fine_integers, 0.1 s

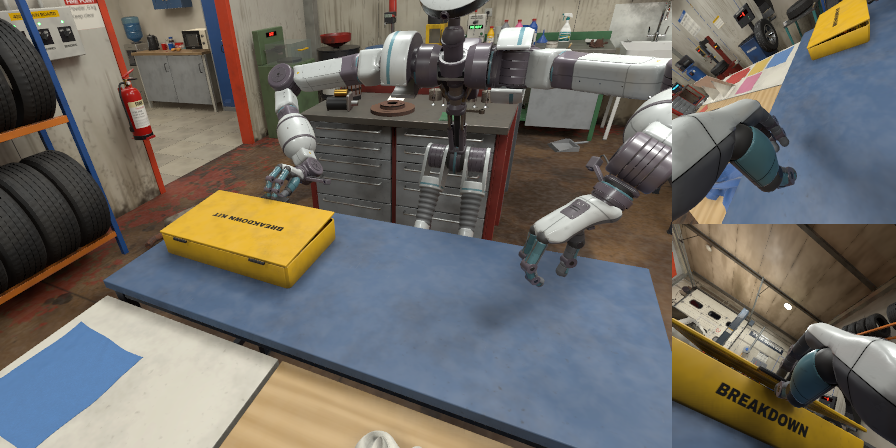R 630 -437 98, 91 -2 -41, 41 -1 91, 6, tips 22 43 153, 30 69 154, 6 69 154. L 822 365 154, 1 1 -100, -60 80 0, 40, tips 21 -28 153, 30 -88 155, 6 -88 155. Base. Camera 1564 294 668, -76 -41 -51, -44 89 -7
63018,-43711,9831,15315,14888,9687,579,2188,4293,15304,2954,6912,15385,614,6912,15395,82246,36469,15388,-9967,29692,60,3986,2147,-2768,15334,3003,-8808,15471,586,-8780,15483,0,0,0

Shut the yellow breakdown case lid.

62792,-43768,8774,15233,14833,9790,0,2315,5233,15057,2948,6643,15294,630,6530,15241,82209,36483,15417,-9967,29689,54,3977,2168,-2735,15332,2998,-8834,15469,589,-8787,15479,-1,2,1
